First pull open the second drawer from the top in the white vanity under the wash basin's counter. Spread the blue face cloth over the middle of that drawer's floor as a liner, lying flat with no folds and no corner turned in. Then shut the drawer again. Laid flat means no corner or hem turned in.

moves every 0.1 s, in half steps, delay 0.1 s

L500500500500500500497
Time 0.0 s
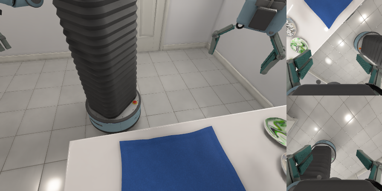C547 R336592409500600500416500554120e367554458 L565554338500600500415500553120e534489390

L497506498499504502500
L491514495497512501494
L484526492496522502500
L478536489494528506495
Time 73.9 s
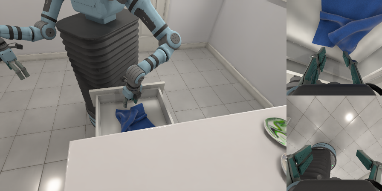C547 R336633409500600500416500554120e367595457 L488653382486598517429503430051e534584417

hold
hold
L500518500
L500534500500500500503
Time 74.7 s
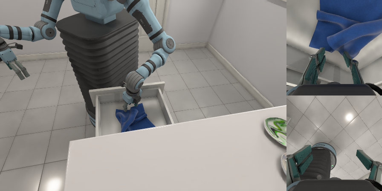C547 R336633409500600500416500554120e367595457 L488661381488598518430504429054e528591419

L498524499
L500508500
L500506500498500499500
hold
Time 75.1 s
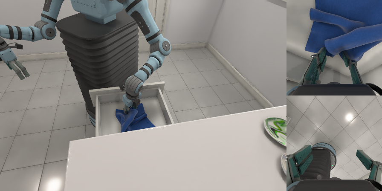C547 R336633409500600500416500554120e367595457 L488666381488598518430504429049e525594420

hold
L500504500500500500497
L500504500500500500496
hold
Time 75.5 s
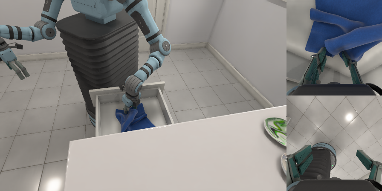C547 R336633409500600500416500554120e367595457 L488666381489598517430505429047e525594421

L502506501
L502506501500502500517
L503506499499512502500
L503508499501522503532
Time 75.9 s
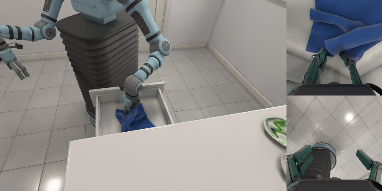C547 R336633409500600500416500554120e367595457 L488666381489598517429505430050e525594421

L501510498501526503500
L499508497499526502519
L501508498497522501500
L501510498500518500517
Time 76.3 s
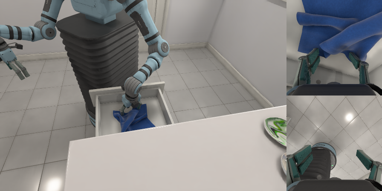C547 R336633409500600500416500554120e367595457 L488667381491598519417503444093e523595420

L501508498500514500500
L499510497500510500512
L500508500500508500500
L500508500500506500508
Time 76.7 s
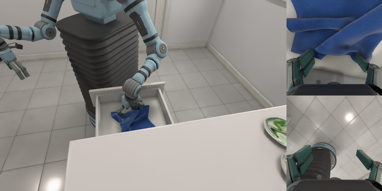C547 R336633409500600500416500554120e367595457 L488669380492598520412503452113e521597420

L500508500500506500500
L500508500
L500506500500502500500
L500504500
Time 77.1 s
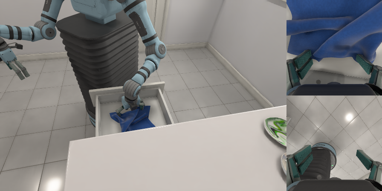C547 R336633409500600500416500554120e367595457 L488670380493598520411502455120e519597420

hold
hold
L500496500
L500486500500500500497
L503470499498500499496
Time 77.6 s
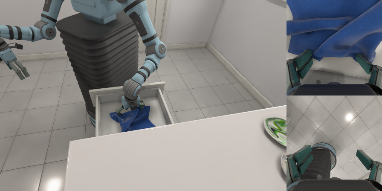C547 R336633409500600500416500554120e367595457 L488669380493598519411502455119e520597420

L505452499
L510438494496500500500
L517428491492500498492
L523422488489500496500
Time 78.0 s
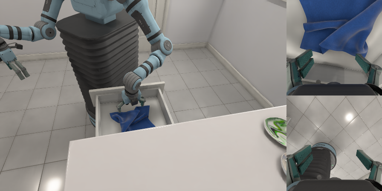C547 R336633409500600500416500554120e367595457 L490659379494599516411502455114e526592419

L527422486486500496493
L527428486488500497500
L523438488490500497500
L517456491495502497500
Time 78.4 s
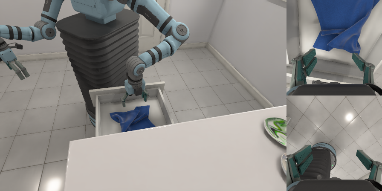C547 R336633409500600500416500554120e367595457 L495643376497600505411500454102e540572412

L510472494498502499500
L504486498
L502494501500500500503
L502498501500500500503
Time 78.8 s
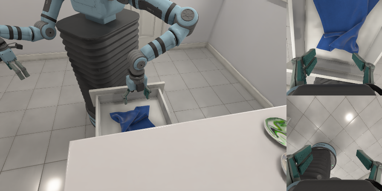C547 R336633409500600500416500554120e367595457 L497638375499600503411500455102e543556405

L500498500500500500503
L500500500500500500495
L499500502
hold
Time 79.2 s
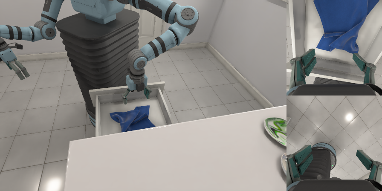C547 R336633409500600500416500554120e367595457 L497638375499600503411500455101e543555404

hold
hold
L505504499501492498497
L509508496499482497489
L516514493497468493500
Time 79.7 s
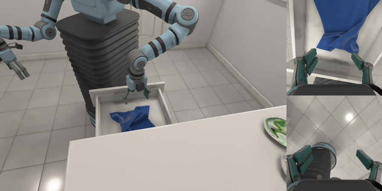C547 R336633409500600500416500554120e367595457 L498638375499600503412501453097e543556405

L522522490496456491488
L529528487496444488500
L534532486493434484485
L536532487493430484500
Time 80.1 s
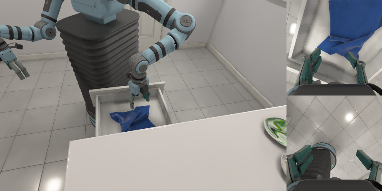C547 R336633409500600500416500554120e367595457 L502643373504600502430504429078e543564409

L536532487493432484486
L536534487493432484500
L532534486493438484492
L525536489494448487500
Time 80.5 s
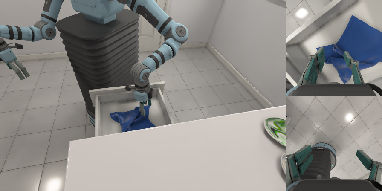C547 R336633409500600500416500554120e367595457 L510650370514599503474507404057e538575413

L519538492494462490500
L512542496495476492500
L505544499498488496500
L503540499
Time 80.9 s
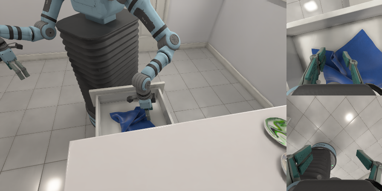C547 R336633409500600500416500554120e367595458 L514658369520598506504506400051e532585415

L500532500498500499503
L500524500
L500516500498500499497
L500508500
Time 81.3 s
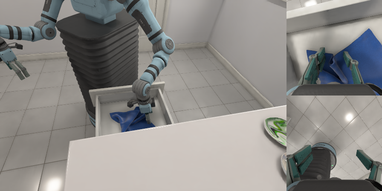C547 R336633409500600500416500554120e367595457 L514665369520598507506506400054e527590416

hold
L502506501500502500497
hold
L502506501500500500500
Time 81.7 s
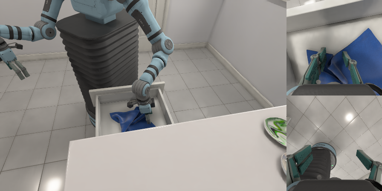C547 R336633409500600500416500554120e367595457 L514666369520598506505505400048e527590417

hold
hold
L509506493499496497516
L517508487499492495532
L523510481500492493500
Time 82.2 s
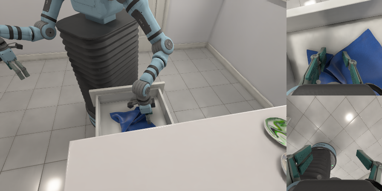C547 R336633409500600500416500554120e367595457 L515666368521598506507504400052e527590416

L526512480500492493535
L526510480500494493500
L523508481500496493511
L521508485500496493500
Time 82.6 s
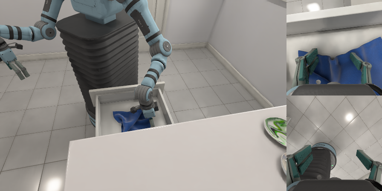C547 R336633409500600500416500554120e367595457 L520668364525597507513504401096e524591413

L518508485499498495511
L517508487499498495500
L516508489500498496507
L514506492
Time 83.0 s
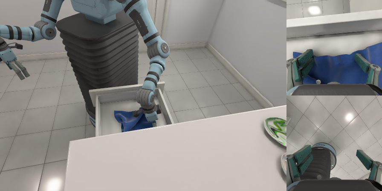C547 R336633409500600500416500554120e367595457 L524669361528596508515504401116e521592411

L512506491499498497500
hold
L504504498
hold
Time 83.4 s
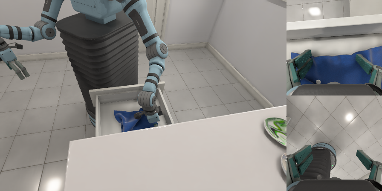C547 R336633409500600500416500554120e367595457 L525670360529595508516504401119e520592409

hold
hold
L502496501
L502484501
L500470500500504500500
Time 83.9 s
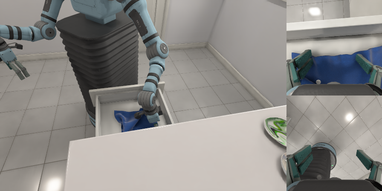C547 R336633409500600500416500554120e367595457 L526669360529595508516504401119e520592409

L494456499500510500497
L486450503502520501500
L477452507504532505495
L467460508507546509500
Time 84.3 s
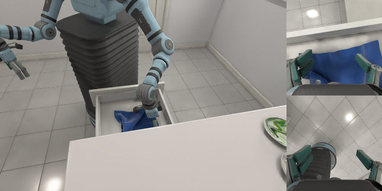C547 R336633409500600500416500554120e367595457 L524660360530595505505503400114e526588411

L460466509508558510496
L455472508508564510500
L453474509507566511496
L452474511507566511500
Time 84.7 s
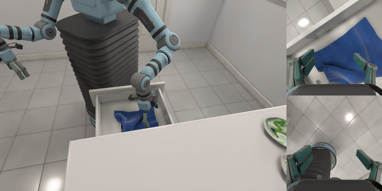C547 R336633409500600500416500554120e367595457 L515653362525597497463507407106e532583412

L452474514508568510496
L451474512508568510500
L452474511509568512496
L452474511509566512500
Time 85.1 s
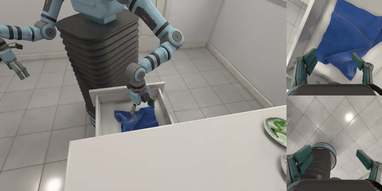C547 R336633409500600500416500554120e367595457 L505647364515598492424506436097e535580413

L451474512507566511497
L456476511506560510500
L462478510507552509500
L473484507505538508500
